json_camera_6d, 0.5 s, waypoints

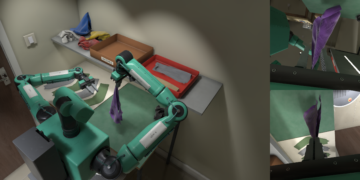R -99 -29 1197, -22 63 75, -64 49 -59, 2. L -286 9 1436, 66 65 -39, 73 -42 53, 29. Base. Camera 1960, 3 -75 -66
{"right": {"position": [-0.099, -0.029, 1.197], "rotation": [0.737, 0.608, -0.295, -0.640, 0.489, -0.592], "gripper": 0.002}, "left": {"position": [-0.286, 0.009, 1.436], "rotation": [-0.177, 0.636, 0.751, 0.734, -0.423, 0.531], "gripper": 0.029}, "base": [0.000, 0.000, 0.000]}

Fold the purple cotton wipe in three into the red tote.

{"right": {"position": [-0.097, -0.058, 1.177], "rotation": [0.773, 0.566, -0.285, -0.601, 0.511, -0.615], "gripper": 0.000}, "left": {"position": [-0.286, 0.010, 1.436], "rotation": [-0.177, 0.636, 0.751, 0.734, -0.423, 0.531], "gripper": 0.029}, "base": [0.000, 0.000, 0.000]}
